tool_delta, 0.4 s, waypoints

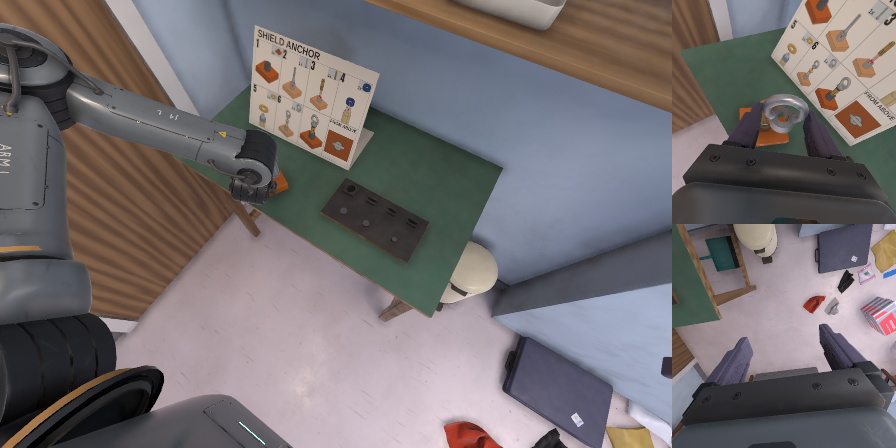R 524 436 -56, 0 100 2, 85 1 -53, 94. L -199 587 456, -15 60 79, 97 -8 24, 58. Base. Head 33 66. Camera 769, 0 91 41, 100 0 0

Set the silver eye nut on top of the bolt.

R500500500 L512479525499512511494 B500500500 E499500
